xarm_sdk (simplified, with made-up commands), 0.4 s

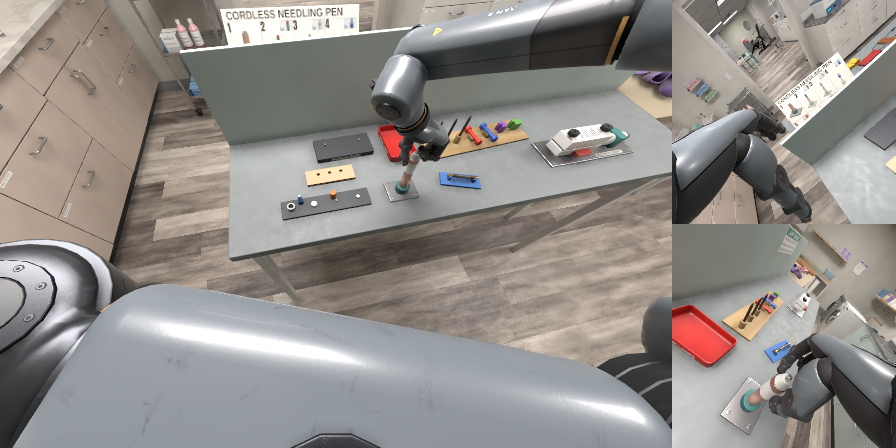R 548 -111 140, 1 -1 -100, 43 -90 1, 19, tips 16 21 123, 26 71 124, 6 44 74, -13 41 66. L 500 362 451, 0 -1 -100, -97 -26 0, 96, tips 17 13 122, 29 -106 123, 6 -107 125, -18 -107 121. Base. Head 10 62. Camera 114 12 551, 47 8 -88, 17 -98 0
right.set_servo_cartesian([548.1, -111.4, 139.6, 179.3, -0.5, 25.3])
right.set_gripper_position(171)
right.move_thumb(16.5, 21.5, 123.3)
right.move_index(25.7, 70.6, 124.5)
right.move_middle(5.6, 43.9, 74.5)
right.move_ring(-13.1, 40.6, 66.4)
left.set_servo_cartesian([500.3, 362.5, 451.5, -179.9, -0.4, -74.8])
left.set_gripper_position(850)
left.move_thumb(16.9, 12.7, 122.0)
left.move_index(29.1, -106.0, 123.5)
left.move_middle(5.6, -106.9, 124.6)
left.move_ring(-18.0, -107.0, 121.0)
base.move(0.0, 0.0, 0.0)
head.move(10.0, 61.7)

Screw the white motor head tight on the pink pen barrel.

right.set_servo_cartesian([550.6, -112.7, 139.4, 179.3, 0.2, 73.5])
right.set_gripper_position(156)
right.move_thumb(16.5, 23.5, 123.4)
right.move_index(26.0, 69.9, 124.5)
right.move_middle(5.6, 44.1, 73.8)
right.move_ring(-13.3, 40.6, 66.5)
left.set_servo_cartesian([500.3, 361.8, 451.6, -179.8, -0.3, -74.8])
head.move(10.0, 61.6)
